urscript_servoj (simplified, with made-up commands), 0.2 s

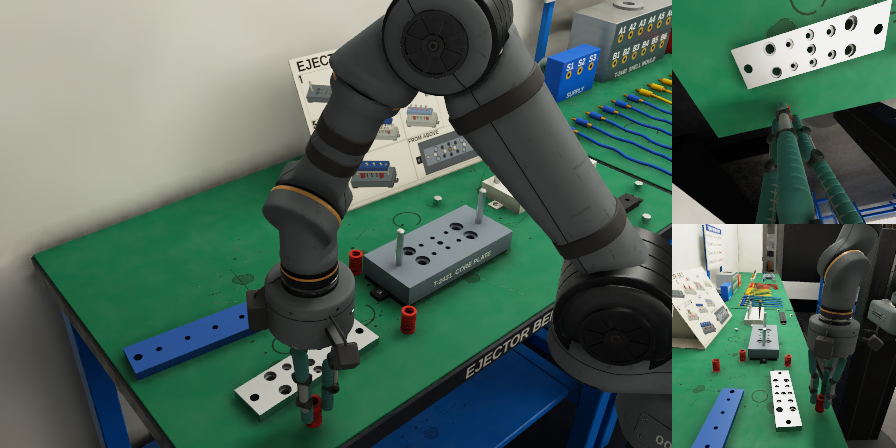R joints 41 20 32 124 -7 28 -8, 329 -371 51, 0 0 -100, -86 -50 0, 21. Torso joints 761. Base. Camera 681 104 722, -52 -64 -56, -78 63 0
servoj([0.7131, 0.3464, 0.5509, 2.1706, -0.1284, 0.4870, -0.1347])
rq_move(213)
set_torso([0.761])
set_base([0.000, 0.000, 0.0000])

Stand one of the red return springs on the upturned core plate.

servoj([0.7529, 0.3446, 0.4613, 2.1756, -0.1529, 0.5887, -0.2007])
rq_move(230)
